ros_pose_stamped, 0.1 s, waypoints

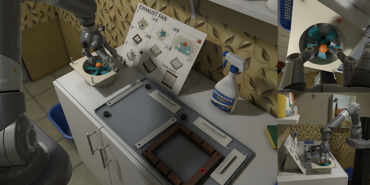R 591 290 88, 2 -9 -100, 21 -97 10, 33, tips 0 -29 175, 30 124 157, 0 27 178, -30 125 157. Camera 26 -464 809, 53 47 -71, 65 -76 -2
pose: {position: {x: 0.5914, y: 0.2904, z: 0.0879}, orientation: {x: 0.993, y: 0.108, z: 0.005, w: 0.048}}
gripper: {position: 0.0327}
thumb: {thumb_x: 0.0000, thumb_y: -0.0293, thumb_z: 0.1754}
index: {index_x: 0.0303, index_y: 0.1244, index_z: 0.1572}
middle: {middle_x: 0.0000, middle_y: 0.0267, middle_z: 0.1778}
ring: {ring_x: -0.0303, ring_y: 0.1246, ring_z: 0.1572}

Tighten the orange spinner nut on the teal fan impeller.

pose: {position: {x: 0.5910, y: 0.2907, z: 0.0885}, orientation: {x: 0.993, y: 0.104, z: 0.004, w: 0.047}}
gripper: {position: 0.0242}
thumb: {thumb_x: 0.0000, thumb_y: -0.0281, thumb_z: 0.1754}
index: {index_x: 0.0303, index_y: 0.1255, index_z: 0.1567}
middle: {middle_x: 0.0000, middle_y: 0.0204, middle_z: 0.1778}
ring: {ring_x: -0.0303, ring_y: 0.1246, ring_z: 0.1573}
